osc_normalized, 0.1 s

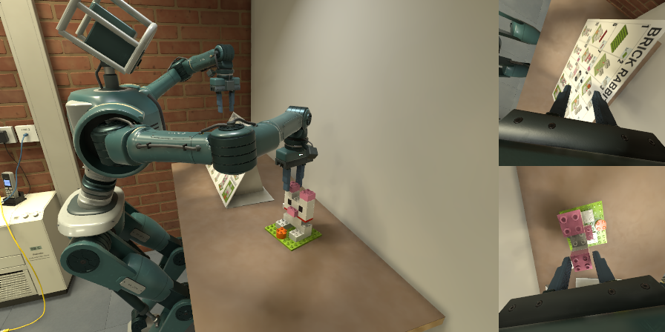R 516 -243 912, 0 0 -100, -96 -28 0, 40. L 406 163 1076, 0 0 -100, 96 28 0, 40. Base. Camera 163 -903 1287, 28 88 -39, 95 -31 0

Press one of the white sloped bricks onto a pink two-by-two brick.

[0.003, 0.009, 0.045, 0.000, 0.001, -0.028, 0.27, 0.000, 0.000, 0.000, 0.000, 0.000, 0.000, 0.27, 0.000, 0.000, 0.000]
